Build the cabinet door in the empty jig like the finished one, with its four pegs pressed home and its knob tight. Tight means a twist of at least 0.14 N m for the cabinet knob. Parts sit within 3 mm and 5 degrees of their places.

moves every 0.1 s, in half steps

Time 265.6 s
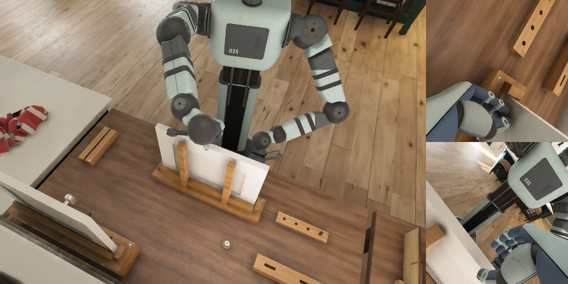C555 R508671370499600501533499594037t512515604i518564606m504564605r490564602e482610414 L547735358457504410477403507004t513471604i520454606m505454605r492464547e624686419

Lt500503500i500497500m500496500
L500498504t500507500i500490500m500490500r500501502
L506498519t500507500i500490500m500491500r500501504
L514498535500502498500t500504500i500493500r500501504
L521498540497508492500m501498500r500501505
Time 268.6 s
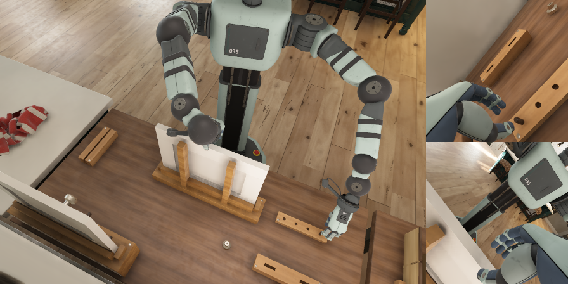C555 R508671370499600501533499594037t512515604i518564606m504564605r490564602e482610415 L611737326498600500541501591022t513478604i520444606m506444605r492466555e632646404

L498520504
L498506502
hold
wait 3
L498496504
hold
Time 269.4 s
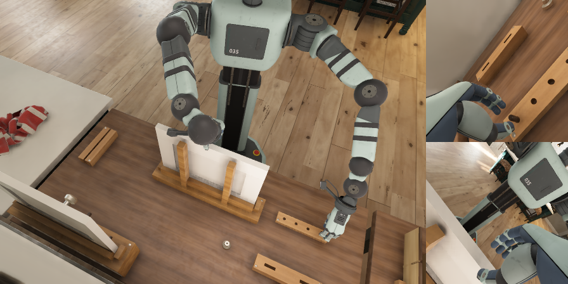C555 R508671370499600501533499594037t512515604i518564606m504564605r490564602e482610415 L611740326499600500542500591022t513478604i520444606m506444605r492466555e631648404

hold
hold
L498504502t500497500i500504500m500503500
L498514504498498498500t500495500i500506500m500505500
L496520504i500506500
L496520502500500500500t500496500i500506500m500505500
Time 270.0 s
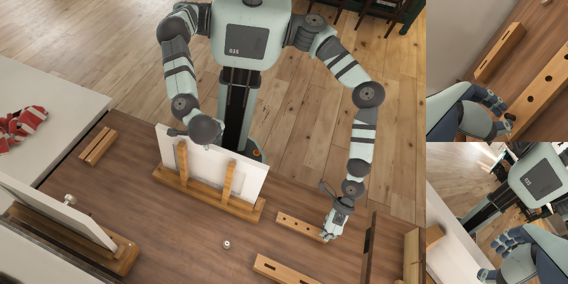C555 R508671370499600501533499594037t512515604i518564606m504564605r490564602e482610415 L611743326499600500541501591012t513474604i520449606m506449605r492466555e630650404

L498516502t499496500i500506500m500505500
L498512502t499496500i500506500m500505500
L498506504t500496500i500506499m500505500
Lt500499500
Lt501495499i499503499m500502499
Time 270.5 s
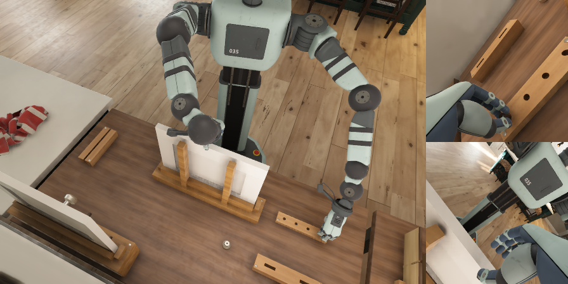C555 R508671370499600501533499594037t512515604i518564606m504564605r490564602e482610415 L611746326499600500541500591004t512471605i521456606m506454606r492466555e629653403

Lt501490496i498504498m499503497r500500498
Lt502486495i498506498m499505497
Lr500500497
Lt501489496i498507497m500507497
Lr500500498
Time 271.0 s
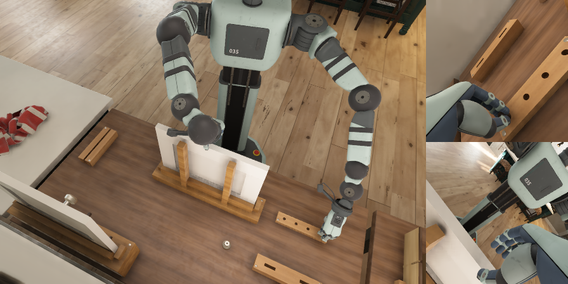C555 R508671370499600501533499594037t512515604i518564606m504564605r490564602e482610415 L611746326499600500541500591000t513468604i520457605m505453605r492466552e629653403

Lr500500498
Lt500491497i499505498r500500498
L498494502t500493498i499504499m499506497r500500498
L498482502r500500498
L498468504498502502500r500499498
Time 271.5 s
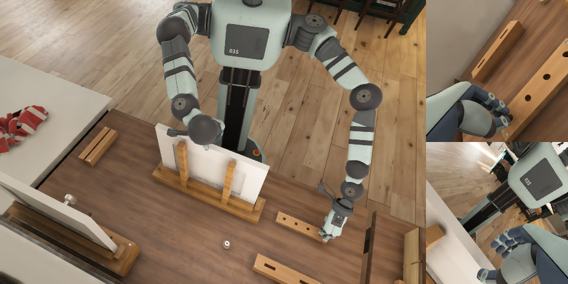C555 R508671370499600501533499594037t512515604i518564606m504564605r490564602e482610415 L611745326499600500541500591001t512469604i520457605m505454605r492466549e629652403

L499462506493508511500
L495464513486514520500
L487462524478520535500
L474454537471524546500t501492497r500499499
L459446551465520550500t501491497
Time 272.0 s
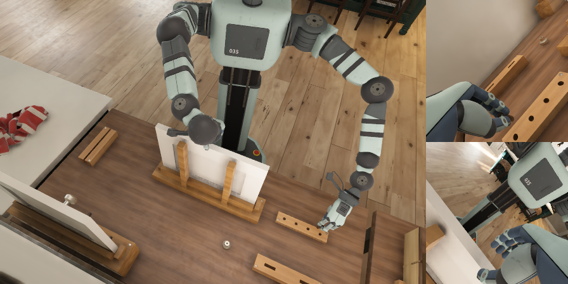C555 R508671370499600501533499594037t512515604i518564606m504564605r490564602e482610415 L606733331470594484551530581001t512469604i520457606m505454605r492465547e640651411

L444442559462514553500t501490496i499505498m500506497
L431438564458506553500t501489496m500507497r499499500
L421434569455498551500i498506498e523548544
L415432570457490547500i498505498
L413434570458484541500
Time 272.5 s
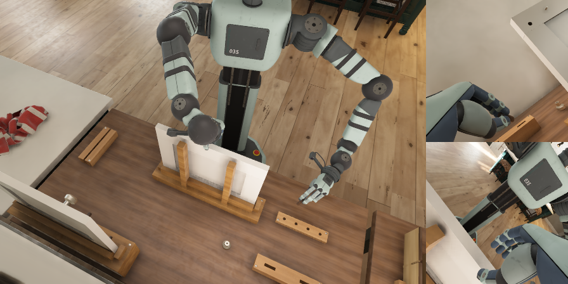C555 R508671370499600501533499594037t512515604i518564606m504564605r490564602e482610415 L587715347435560453527575560000t512468604i520457605m505454605r491464547e649659423

L411432570457480533500
L409432570459476527500e472556501
L411434568462474520500e464568504
L417438564465474514500e461576512
L431448552469478508500e462572516
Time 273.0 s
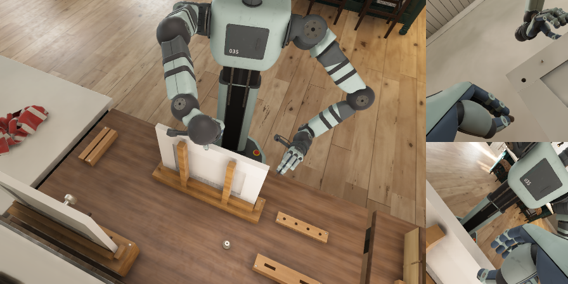C555 R508671370499600501533499594037t512515604i518564606m504564605r490564602e482610414 L565697363441526424500594533000t512468604i520457605m505454605r491464547e643674426

L444456540474480503500e460564517
L449460532474480499500e454562517
L447462528472476497500e444564518
L450470518467472494500e434566517
L456476505469472491500e431558516
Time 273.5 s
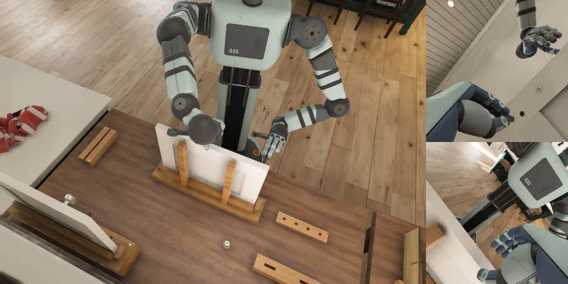C555 R508671370499600501533499594037t512515604i518564606m504564605r490564602e482610414 L554687369460505408497600506000t512468604i520457605m505454605r491464547e630691431

L468486487479482492500e449540512
L481496476e471520507
L492500483e486508502
hold
Lt500490497m500508496
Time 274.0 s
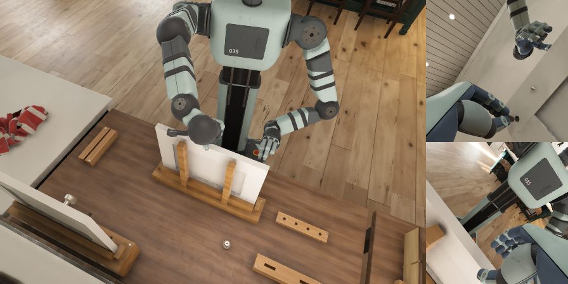C555 R508671370499600501533499594037t512515604i518564606m504564605r490564602e482610414 L550686365465500406499600500000t512468604i520457605m505454605r491464547e623697433

L498498502500500500500
hold
L496496496
L495496492e492506503
L495496491498500500500e491508505
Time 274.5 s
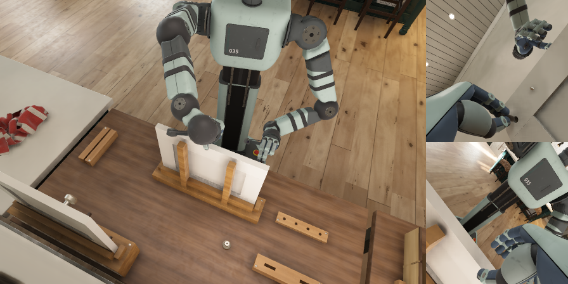C555 R508671370499600501533499594037t512515604i518564606m504564605r490564602e482610414 L550686364466500406499600500000t512469604i520458605m505454605r491464547e622697433

L493498493498502500500e491508505
L493498493e490506503
L495498494e492506505
L497498494e492506505
L498498496498500500500e492506503
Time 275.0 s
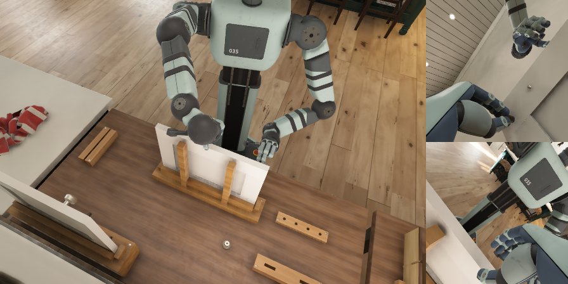C555 R508671370499600501533499594037t512515604i518564606m504564605r490564602e482610414 L549685361465499406499600499000t512469604i520458605m505454605r491464547e621699435

L496500498e492504501
Lt500489496i499504499
L498498502
hold
hold
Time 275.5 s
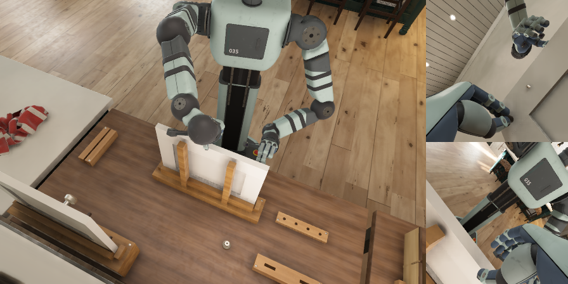C555 R508671370499600501533499594037t512515604i518564606m504564605r490564602e482610414 L548686361465498406499600499000t512468604i520458606m505454605r491464547e620699435

L498500498498502502500
L495500492496502502500
L495500489496502500500
L495500491496502500500
hold
